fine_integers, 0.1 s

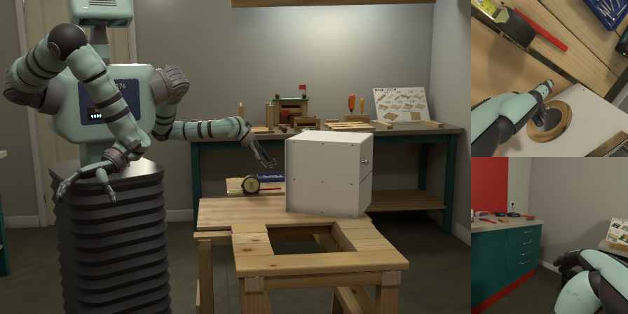R 431 -187 1030, 58 -33 -74, -29 -94 19, 81, tips 13 -19 99, 18 97 99, 3 98 101. L 65 649 978, 61 79 -8, 7 4 100, 0, tips 54 -80 67, 20 -67 88, 4 -71 94. Base. Camera 1513 -464 1337, -83 53 -20, 54 84 -3
43140,-18655,102984,26840,-3085,9543,8060,1276,-1869,9867,1757,9732,9946,305,9832,10061,6518,64907,97780,6915,19167,17938,0,5449,-7995,6708,1962,-6718,8790,376,-7068,9358,0,0,0

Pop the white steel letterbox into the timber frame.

43156,-18641,102957,26842,-3083,9532,8060,1224,-1911,9865,1751,9737,9942,298,9851,10056,8485,66086,93666,7278,18963,17573,21,5425,-8013,6700,1963,-6715,8795,373,-7082,9372,-4,-8,1
